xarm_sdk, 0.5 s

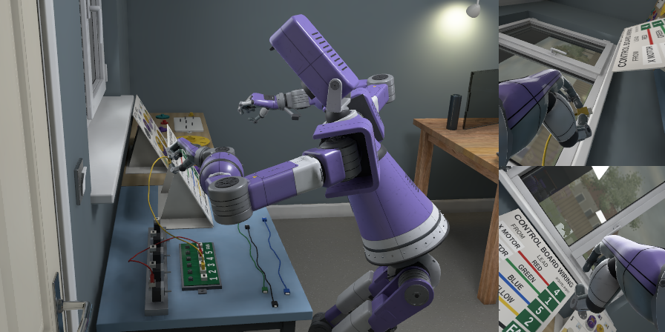R 467 -424 334, 71 -7 -70, 65 44 62, 14, tips 17 27 106, 17 67 108, 7 43 74, -10 40 66. L 594 39 289, 83 0 -55, -40 68 -61, 5, tips 18 -33 106, 18 -60 108, 6 -45 64, -11 -43 57. Base. Camera 0 1576 843, 20 -92 -32, -97 -22 3
right.set_servo_cartesian([467.1, -424.1, 334.3, 138.5, 21.3, 106.4])
right.set_gripper_position(123)
right.move_thumb(17.5, 26.6, 106.4)
right.move_index(17.2, 67.5, 107.8)
right.move_middle(6.6, 43.4, 74.3)
right.move_ring(-9.9, 40.5, 66.2)
left.set_servo_cartesian([593.6, 39.0, 289.2, -132.3, 34.7, -117.5])
left.set_gripper_position(41)
left.move_thumb(18.1, -32.9, 106.2)
left.move_index(18.4, -59.9, 107.8)
left.move_middle(6.4, -45.1, 63.5)
left.move_ring(-10.7, -42.9, 56.6)
base.move(0.0, 0.0, 0.0)

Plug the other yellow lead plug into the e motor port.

right.set_servo_cartesian([467.4, -424.2, 334.0, 138.5, 21.3, 106.4])
right.set_gripper_position(124)
right.move_thumb(16.8, 26.2, 106.7)
right.move_index(17.1, 68.1, 107.5)
right.move_middle(6.6, 43.5, 74.4)
right.move_ring(-9.9, 40.6, 66.2)
left.set_servo_cartesian([624.8, 71.0, 192.3, -149.7, 48.8, -132.3])
left.set_gripper_position(0)
left.move_thumb(18.4, -36.2, 104.9)
left.move_index(19.0, -55.4, 105.9)
left.move_middle(6.5, -44.9, 62.9)
left.move_ring(-10.7, -42.9, 56.7)
